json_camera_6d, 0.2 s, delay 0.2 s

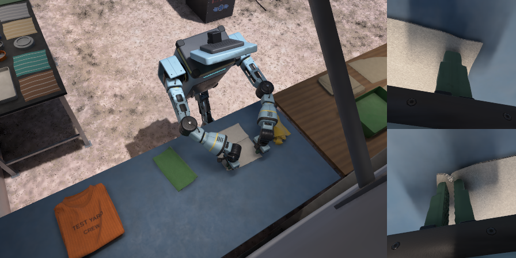R 229 244 1670, -5 55 83, -47 -75 47, 9. L 428 152 1728, -5 56 83, 48 74 -47, 0. Base. Camera 2323, 6 -56 -83
{"right": {"position": [0.229, 0.244, 1.670], "rotation": [-0.880, 0.367, -0.301, -0.472, -0.748, 0.467], "gripper": 0.009}, "left": {"position": [0.428, 0.152, 1.728], "rotation": [0.878, -0.369, 0.306, 0.476, 0.740, -0.474], "gripper": 0.000}, "base": [0.000, 0.000, 0.000]}

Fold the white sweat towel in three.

{"right": {"position": [0.228, 0.246, 1.671], "rotation": [-0.880, 0.366, -0.303, -0.472, -0.748, 0.467], "gripper": 0.006}, "left": {"position": [0.429, 0.154, 1.726], "rotation": [0.878, -0.369, 0.306, 0.477, 0.741, -0.473], "gripper": 0.040}, "base": [0.000, 0.000, 0.000]}
